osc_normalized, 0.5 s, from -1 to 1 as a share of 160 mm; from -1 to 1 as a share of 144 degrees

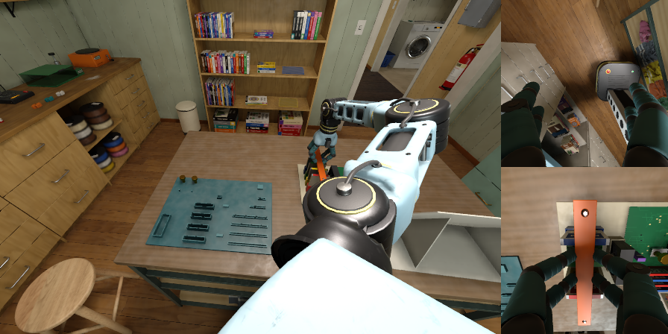R 207 -721 136, -2 0 -100, -87 -50 1, 17, tips 19 -16 130, 19 17 131, -19 17 130, -19 -17 130. L 299 357 230, 0 0 -100, 0 -100 0, 112, tips 19 66 131, 19 -66 131, -19 -66 131, -19 66 131. Base. Head -55 44. Camera 98 -68 660, 41 -59 -70, -82 -57 0

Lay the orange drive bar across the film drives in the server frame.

[0.000, -0.001, -0.074, 0.000, 0.000, 0.000, 0.95, 0.000, 0.000, 0.000, 0.000, 0.000, 0.000, 0.000, 0.000, 0.000, 0.000, 0.000, 0.000, 0.000, 0.000, 0.000, 0.000, 0.000, 0.000, -1.00, 0.000, 0.000, 0.000, 0.000, 0.000, 0.000, 0.000, 0.000, 0.000, 0.000, 0.000, 0.000, 0.000, 0.000, 0.000, 0.000, 0.000]
